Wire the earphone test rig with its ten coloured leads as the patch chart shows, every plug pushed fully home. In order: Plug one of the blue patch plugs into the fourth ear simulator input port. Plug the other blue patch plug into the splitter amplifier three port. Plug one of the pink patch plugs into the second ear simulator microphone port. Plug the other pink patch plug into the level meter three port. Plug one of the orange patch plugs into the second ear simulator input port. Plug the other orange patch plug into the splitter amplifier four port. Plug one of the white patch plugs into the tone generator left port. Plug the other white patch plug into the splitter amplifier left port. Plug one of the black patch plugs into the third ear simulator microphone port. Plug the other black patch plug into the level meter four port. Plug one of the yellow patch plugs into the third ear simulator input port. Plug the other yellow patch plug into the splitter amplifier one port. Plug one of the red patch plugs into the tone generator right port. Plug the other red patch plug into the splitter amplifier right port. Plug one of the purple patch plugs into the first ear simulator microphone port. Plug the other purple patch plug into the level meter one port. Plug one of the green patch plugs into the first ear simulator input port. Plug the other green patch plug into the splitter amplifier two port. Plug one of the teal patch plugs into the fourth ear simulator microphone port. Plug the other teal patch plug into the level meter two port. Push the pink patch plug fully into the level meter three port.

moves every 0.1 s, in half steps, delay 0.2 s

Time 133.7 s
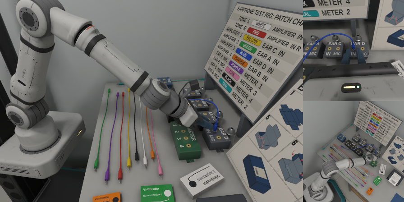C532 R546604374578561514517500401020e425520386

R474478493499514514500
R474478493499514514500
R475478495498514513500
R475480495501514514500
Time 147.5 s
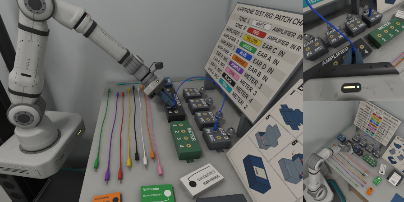C532 R521611414571563469459501409010e412513411

R500506500
R500504500
R500502500500498502510
hold
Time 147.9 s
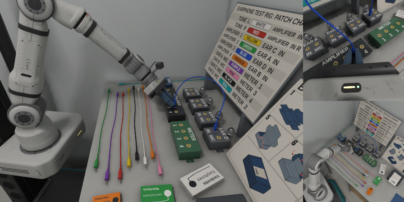C532 R521611414570565469459500409010e411513410

R500502500500500502500
hold
hold
R500500500
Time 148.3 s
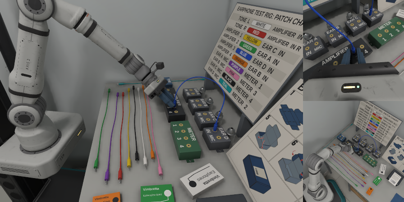C532 R521611414569565469460500409020e411513410

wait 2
R485486507503502504500
R472474511503506507500
R470472512507512515500
R478482512510518522500
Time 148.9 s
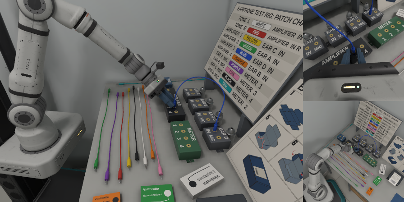C532 R519609415568567469459500409020e408512410

R483490515515520526500
R481496520517520527500
R483500519517522527500
R484500521519522525500
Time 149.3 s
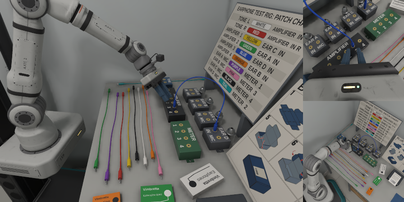C532 R514605418552579468447500415020e408512410

R484500521521520525500
R484498521521520525500
R484500521521522523500
R484500521522522522500
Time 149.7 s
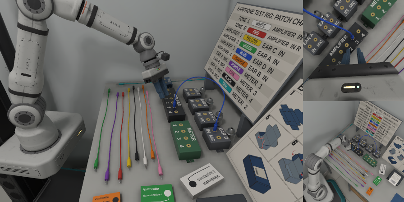C532 R511605422531591473435500424020e412513411

R483500519522520522500
R486500521524520520500
R484500521524520518500
R484498521526520518500
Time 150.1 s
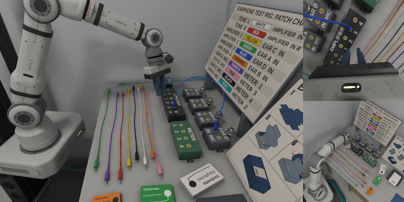C532 R507605427512598485423500436020e416515411

R484498521526520518500
R486498521528522517500
R484500521527522515500
R483500519527520513500
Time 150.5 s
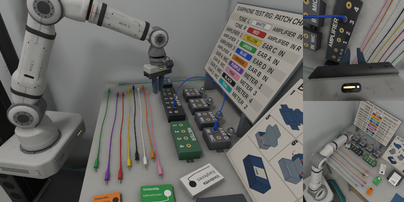C532 R504605431500600501415500447020e418516410

R484500521529520513500
R484500521529520513500
R484500521529520511500
R486498521530522509500
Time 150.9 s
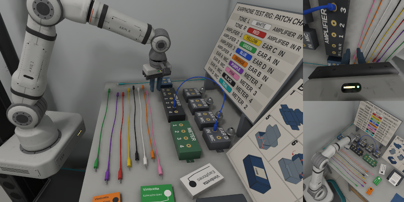C532 R501604436490596525407500463020e420516406

R484498521530522509500
R484498521530520507500
R485498519529518505500
R487498517527518503500
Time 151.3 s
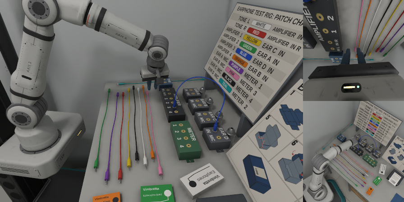C532 R497604441489588547402500478020e418515404

R490500514521514502500
R492500510515510503500
R495500505
hold
